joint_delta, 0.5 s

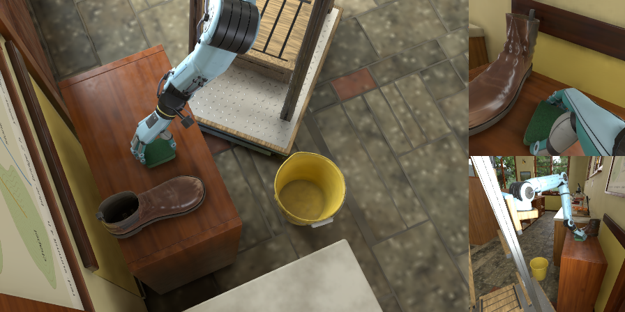R joints -21 73 -21 117 12 -46 61, 752 -77 843, 31 21 -93, 72 -69 8, 76, tips 16 0 124, 21 90 125, 4 91 125, -13 87 121, -27 86 109. Torso joints 827. Camera 1162 286 2402, -30 -9 -95, -36 93 2

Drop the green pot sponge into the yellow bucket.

R504499500475499524495485t499506500i500497500m500498500r500498500l500501500 T499
